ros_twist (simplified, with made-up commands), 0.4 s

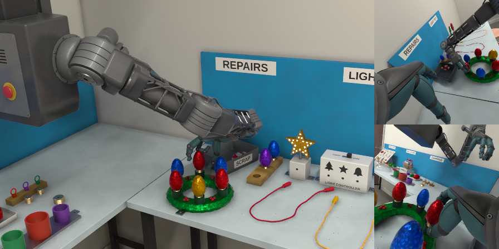R 438 -299 902, -42 26 -87, -26 89 39, 59, tips 15 9 124, 24 84 126, 7 84 125, -10 40 66. L 456 -61 1126, 0 -3 -100, -61 79 -2, 96, tips 15 12 123, 21 -106 124, 4 -106 125, -13 -107 122. Camera -809 -1073 1610, 78 51 -36, 53 -85 -6

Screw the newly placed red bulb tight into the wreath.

right_twist: {linear: {x: -0.006, y: 0.002, z: 0.001}, angular: {x: -0.06, y: -0.79, z: 1.00}}
right_gripper: {position: 0.044}
right_thumb: {thumb_x: 0.000, thumb_y: 0.015, thumb_z: -0.001}
right_index: {index_x: -0.003, index_y: -0.009, index_z: -0.001}
right_middle: {middle_x: 0.000, middle_y: -0.009, middle_z: -0.001}
right_ring: {ring_x: 0.000, ring_y: 0.000, ring_z: 0.000}
left_twist: {linear: {x: 0.000, y: 0.000, z: 0.000}, angular: {x: 0.00, y: 0.00, z: 0.00}}
left_gripper: {position: 0.096}
left_thumb: {thumb_x: 0.000, thumb_y: 0.000, thumb_z: 0.000}
left_index: {index_x: 0.000, index_y: 0.000, index_z: 0.000}
left_middle: {middle_x: 0.000, middle_y: 0.000, middle_z: 0.000}
left_ring: {ring_x: 0.000, ring_y: 0.000, ring_z: 0.000}
